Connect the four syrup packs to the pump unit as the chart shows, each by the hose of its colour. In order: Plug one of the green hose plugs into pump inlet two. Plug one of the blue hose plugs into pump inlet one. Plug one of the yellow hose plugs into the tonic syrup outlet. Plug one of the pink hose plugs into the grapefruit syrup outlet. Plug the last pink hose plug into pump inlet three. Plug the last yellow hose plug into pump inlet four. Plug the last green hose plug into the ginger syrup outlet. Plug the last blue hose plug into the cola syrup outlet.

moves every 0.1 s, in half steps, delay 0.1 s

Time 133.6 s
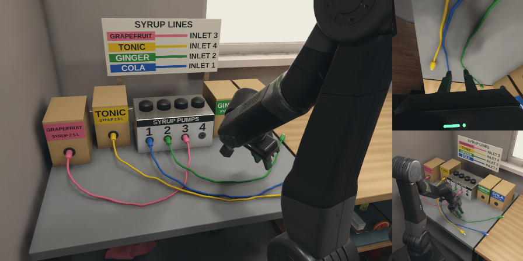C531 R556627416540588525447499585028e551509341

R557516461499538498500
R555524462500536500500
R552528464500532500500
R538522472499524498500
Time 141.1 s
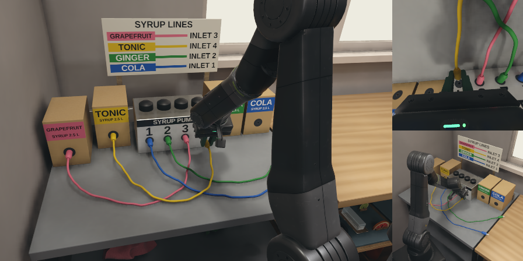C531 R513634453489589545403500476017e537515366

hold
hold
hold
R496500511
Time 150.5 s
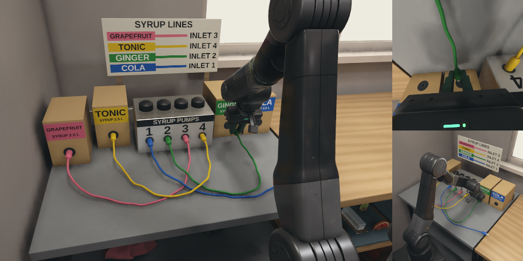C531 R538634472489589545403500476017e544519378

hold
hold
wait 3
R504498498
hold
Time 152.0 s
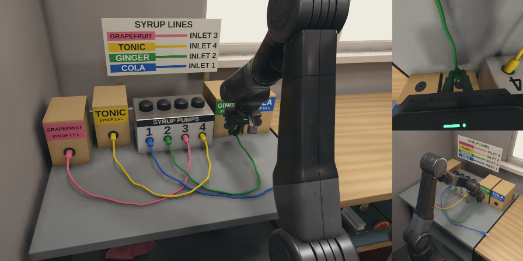C531 R537634473489589545403500476017e544519379

R496498511
R498498510503500501500
R498498510
R497498512
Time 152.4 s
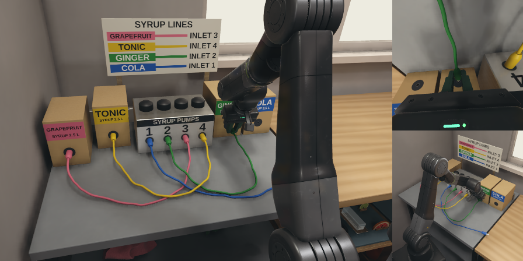C531 R536634476489589545403500477017e543520381

R498498514
R497498517
R495498518
R495498522
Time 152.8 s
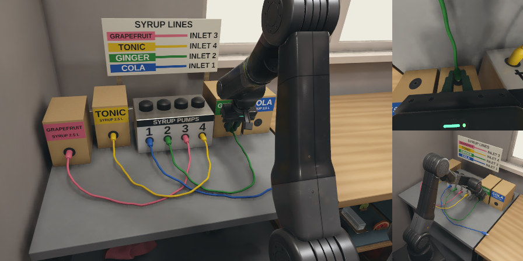C531 R536634479489589545403500477017e543521384

R495498522
R496498520
hold
hold
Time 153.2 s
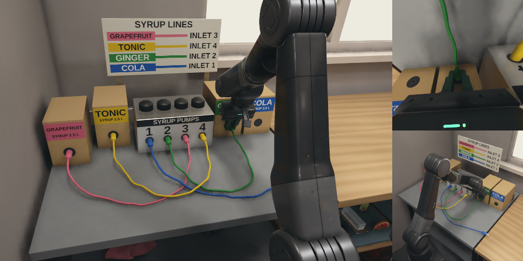C531 R535634481489589544403500477017e542522385

R499498503
R500498496
R502498495
hold
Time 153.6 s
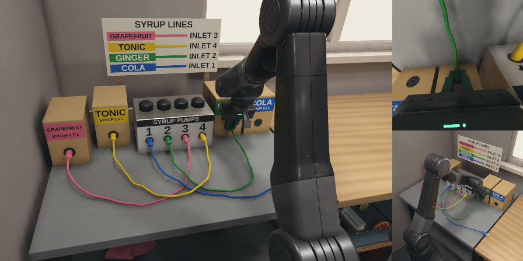C531 R535634481489589545403500477017e542522384

R500498496
hold
R500498496500500500511
hold
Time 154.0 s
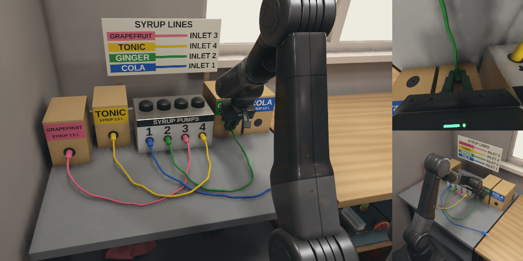C531 R535634481489589545403500477017e542522384

hold
hold
hold
hold
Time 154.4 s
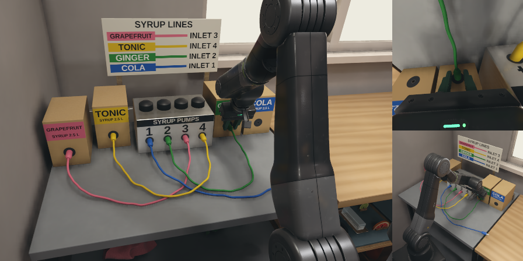C531 R535634481489589545403500477028e542522384

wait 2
R503488492
R505476487500502500500
R514466476500508500500
R524466470500514500500
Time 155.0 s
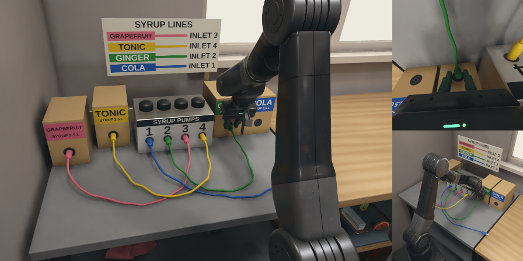C531 R536630478490589545402500479028e544519380

R538474463500522500500
R550488460500530500500
R556496459500534500500
R560498458500536500500
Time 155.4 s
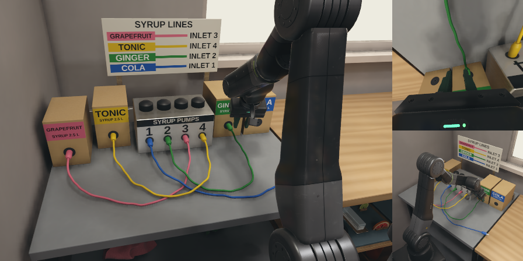C531 R546627470499589546400499500028e546516372

R560500458500536500500
R557500457500536500500
R557500457502538499500
R559500456501538497500
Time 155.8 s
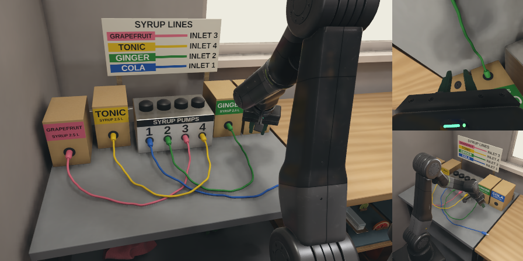C531 R559627461512589545404499527028e549514366

R559500456499536498500
R559500456500536500500
R557500457500538500500
R557500455500538500500
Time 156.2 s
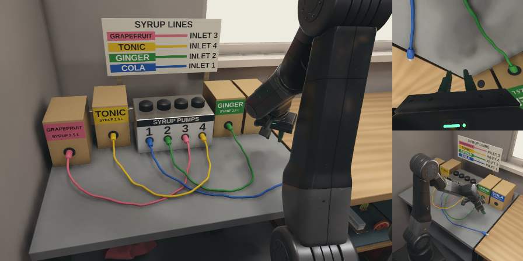C531 R572627451524589540415499553028e552512362

R557500455500536500500
R558502454500536500500
R558508454499536498500
R557514457499538498500
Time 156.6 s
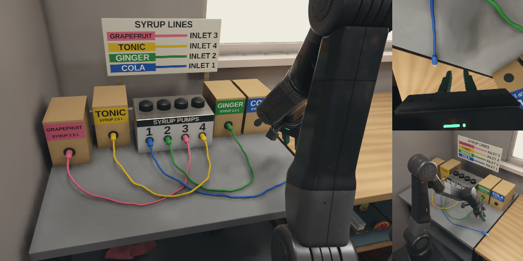C531 R584628442534589532432499574028e554511360

R554522458500536500500
R548528461500532500500
R536522468499524498500
R522514481499514498500
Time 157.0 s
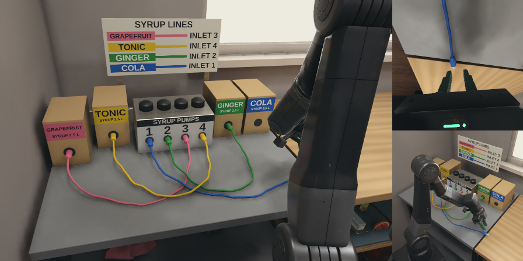C531 R595633434541589523451500587028e557512363

R509506490500506500500
R503502497
hold
hold
hold
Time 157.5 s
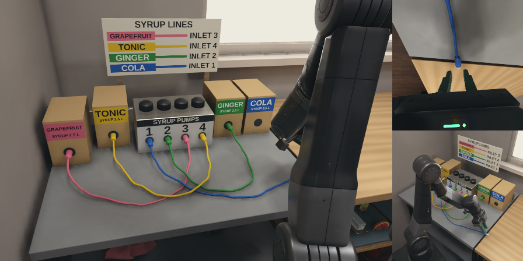C531 R596634433541589522454500589028e557512363

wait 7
R497508499
R498520501
R499534503501498497500
R499540503
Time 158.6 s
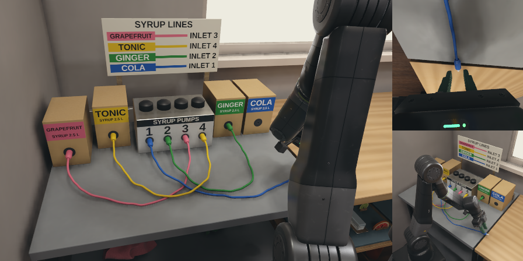C531 R596638433542588522453500588028e557514368

R498536501500498500500
R497524499
R499512498500498500500
hold
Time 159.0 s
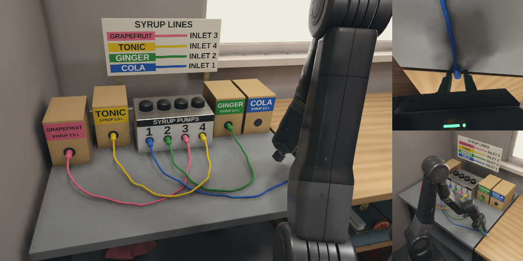C531 R595644433542588522452500588028e559516373

hold
R499498498500500500472
hold
hold
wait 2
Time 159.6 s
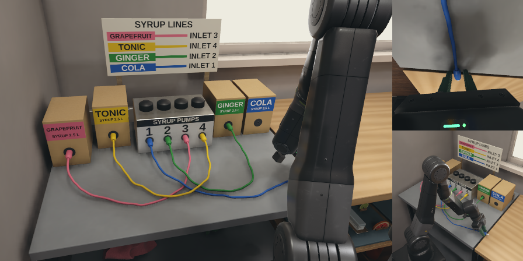C531 R595644433542588522452500588018e559516373

hold
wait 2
R496490506500496500500
R490478513500488500500
R485462524500480500500
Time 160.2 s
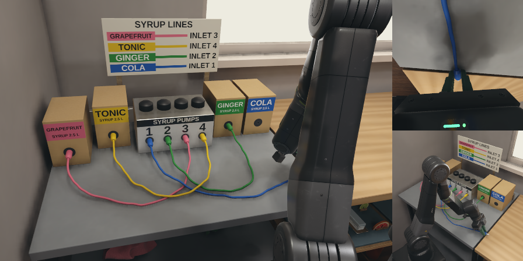C531 R595643434541588523450500587016e558515371

R479450536502472499500
R475454542500468500500
R473466543500466500500
R471480544500464500500
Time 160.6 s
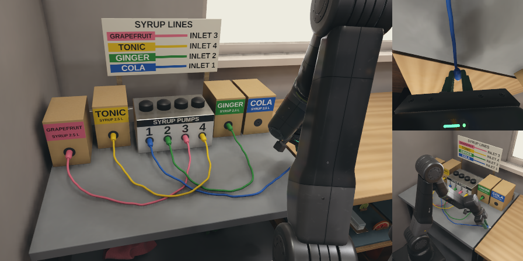C531 R590634442535588532433500574016e556513366

R471488544500462500500
R471492544501462502500
R471494544503462501500
R473494543502464499500
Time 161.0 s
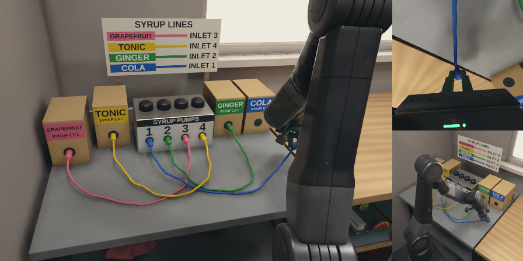C531 R584631452525588540415500552017e556514367

R471492544500464500500
R470492542500462500500
R470492540500462500500
R470492540500462500500
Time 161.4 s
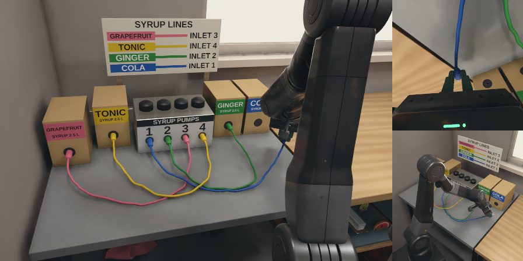C531 R578630461513588546404500527017e555515371

R470494542500462500500
R473500543500464500500
R471506544500464500500
R471514544500464500500
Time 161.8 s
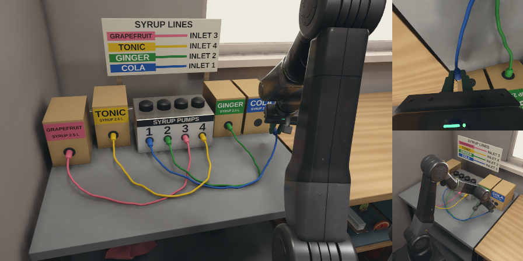C531 R572630471500588548400500500017e555517377

R472520541500468500500
R479518531500478500500
R487510519500486500500
R494504507500492500500
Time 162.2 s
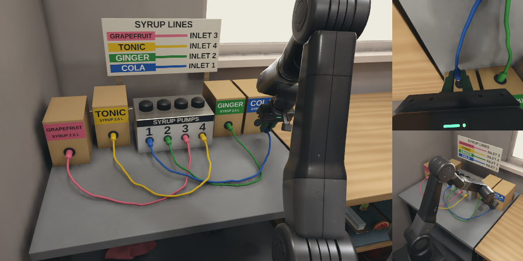C531 R566634479490588546402500480017e556521384

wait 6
R501498497
hold
hold
hold
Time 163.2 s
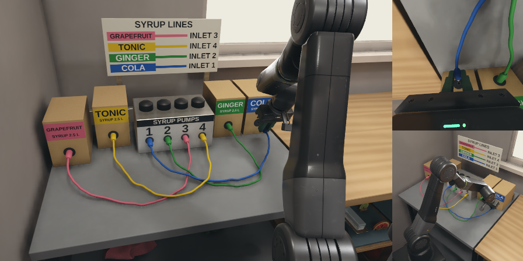C531 R566634480489588546403500477017e556521385

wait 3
R498496510
R496496520500498500500
R495498518
R496498515
R497498512
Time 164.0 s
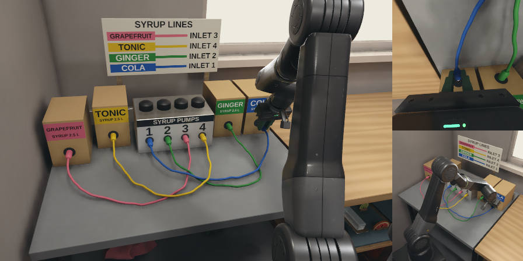C531 R565634483489588546403500477017e555522387

R497498512
R496498515
R495498518
R493498523
